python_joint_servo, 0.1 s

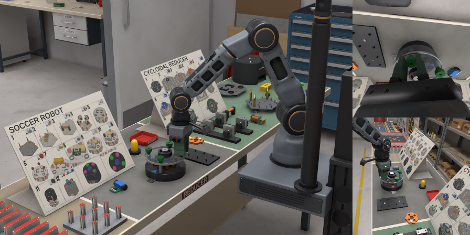R joints -38 18 116 0 46 -154, 374 240 94, -1 -1 -100, -21 98 -1, 23. Torso joints 490. Base. Camera -544 1677 899, 51 -78 -37, -84 -54 -2
arm.servo_j([-0.655, 0.312, 2.030, -0.004, 0.811, -2.694])
arm.gripper.move(0.023)
torso.move(0.490)
base.move(0.000, 0.000, 0.000)

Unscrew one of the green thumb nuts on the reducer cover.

arm.servo_j([-0.653, 0.312, 2.031, -0.001, 0.810, -2.903])
arm.gripper.move(0.038)
